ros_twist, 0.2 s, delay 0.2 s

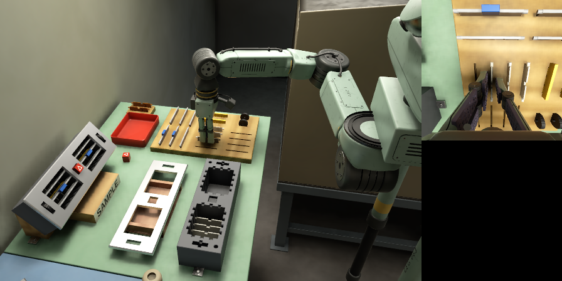R 641 -233 24, 0 0 -100, 0 -100 0, 14. Base. Camera 428 666 706, 18 -78 -61, -98 -21 -2

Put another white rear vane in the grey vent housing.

twist: {linear: {x: 0.000, y: 0.000, z: 0.000}, angular: {x: 0.00, y: 0.00, z: 0.00}}
gripper: {position: 0.000}
cmd_vel: {linear: {x: 0.000, y: 0.000}, angular: {z: 0.00}}
